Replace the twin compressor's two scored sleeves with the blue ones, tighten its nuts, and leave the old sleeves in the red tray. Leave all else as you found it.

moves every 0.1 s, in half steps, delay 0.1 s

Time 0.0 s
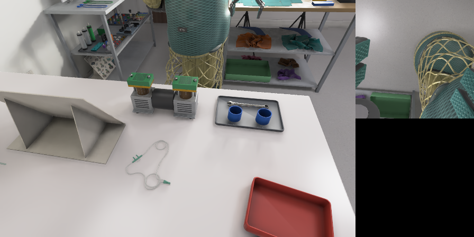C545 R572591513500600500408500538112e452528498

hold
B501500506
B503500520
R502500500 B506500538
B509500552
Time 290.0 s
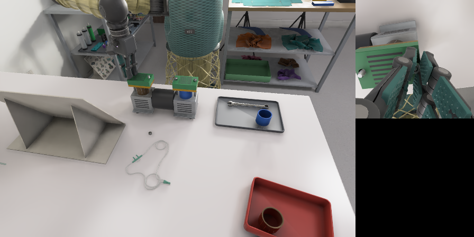C545 R442606423500600500410500543008e359554511

R502500500498400502500
R502500500500400500500e495524495
R500500500500400500500
R500500500500418500500
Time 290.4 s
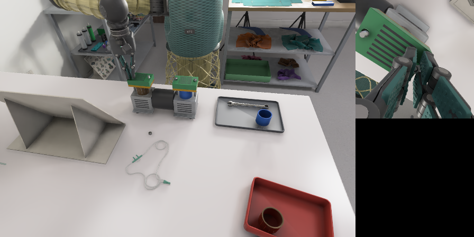C545 R442606423500600500405500469008e358558510

R500500500500458500500
hold
hold
R502500500500500500512
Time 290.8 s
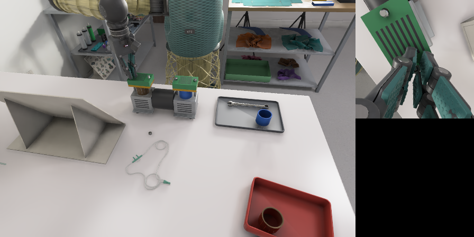C545 R442606423500600500417500444008e358558510

hold
hold
hold
R500500500500506500500
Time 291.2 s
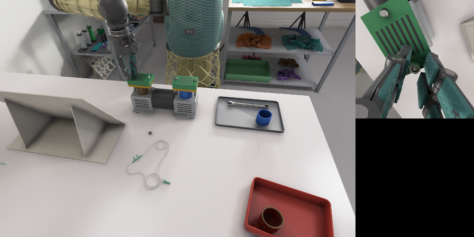C545 R442606423500600500418500443020e358559509

R500500500500538500500
R500498500500576500500
R502498502500596500500
R502500500500602500500e501488504
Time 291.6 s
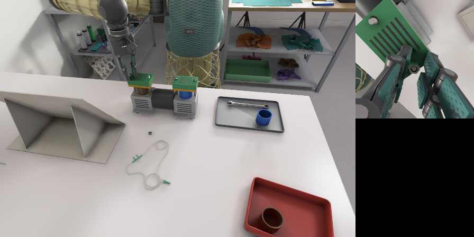C545 R442606423500600500402500479020e359556510

R502500500500602500500
R500500500500600500500
R500498500500600500500
R502498500500600500500
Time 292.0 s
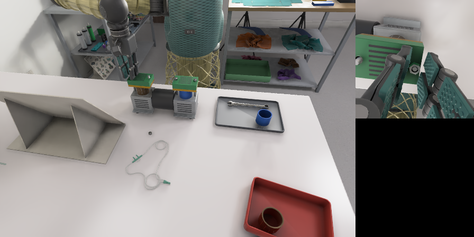C545 R442607423500600500415500553020e360552511

R502500500500602500500e504486503
R500498500500600500500
R500498500500600500500
R502498500500600500500
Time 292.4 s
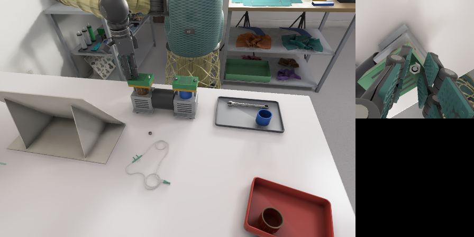C545 R442606423500600500476500597020e361548512

R502500500498600500500
R500500500498600500500
R500498500500602498500
R502498500500602498500e505482505
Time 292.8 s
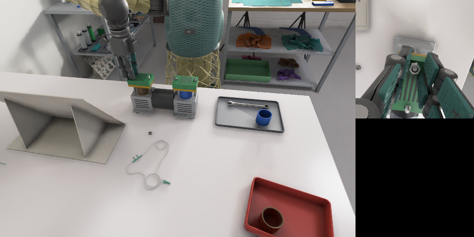C545 R442606423500600500550500586020e362542513

R502498500500604500500
R500500502500606500500
R500498502500604500500
R500498500500606500500
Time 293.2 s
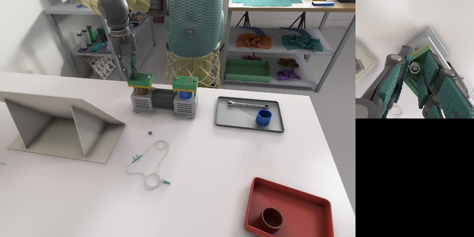C545 R442607423500600500597500524020e364537515

R502500500500606500500e511476506
R502500500500604500500
R500498500500604500500
R500496500500606500500
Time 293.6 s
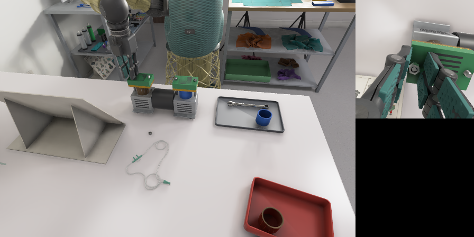C545 R442607423500600500585500447020e367531516

R502498500500606500500
R502500500500606500500
R500500500500592500500e515474506
R500498500500552500500
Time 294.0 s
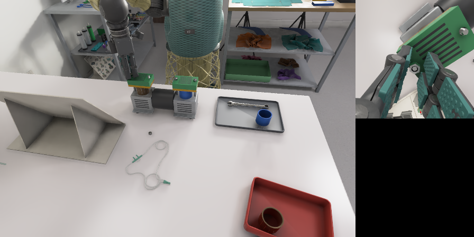C545 R442607423500600501522501402020e372523518

R500498500500516500480
R500500500
hold
hold
